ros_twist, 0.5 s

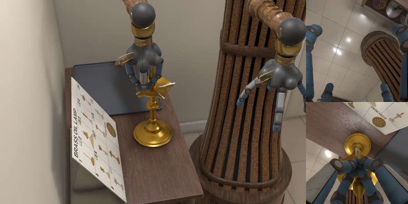R 472 -464 280, 0 0 -100, -99 -12 0, 0, tips 0 -8 179, 10 -1 179, -1 10 179, -11 1 179. L 533 -13 289, 0 0 -100, 0 -100 0, 195, tips 0 110 179, 110 0 179, 0 -110 179, -110 0 179. Base. Camera 1589 -261 1134, -76 -12 -63, -15 99 0

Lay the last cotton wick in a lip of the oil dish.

right_twist: {linear: {x: -0.004, y: 0.002, z: -0.010}, angular: {x: 0.00, y: 0.00, z: 0.00}}
right_gripper: {position: 0.000}
right_thumb: {thumb_x: 0.000, thumb_y: 0.000, thumb_z: 0.000}
right_index: {index_x: 0.000, index_y: 0.000, index_z: 0.000}
right_middle: {middle_x: 0.000, middle_y: 0.000, middle_z: 0.000}
right_ring: {ring_x: 0.000, ring_y: 0.000, ring_z: 0.000}
left_twist: {linear: {x: 0.000, y: 0.000, z: 0.000}, angular: {x: 0.00, y: 0.00, z: 0.00}}
left_gripper: {position: 0.195}
left_thumb: {thumb_x: 0.000, thumb_y: 0.000, thumb_z: 0.000}
left_index: {index_x: 0.000, index_y: 0.000, index_z: 0.000}
left_middle: {middle_x: 0.000, middle_y: 0.000, middle_z: 0.000}
left_ring: {ring_x: 0.000, ring_y: 0.000, ring_z: 0.000}
cmd_vel: {linear: {x: 0.000, y: 0.000}, angular: {z: 0.000}}
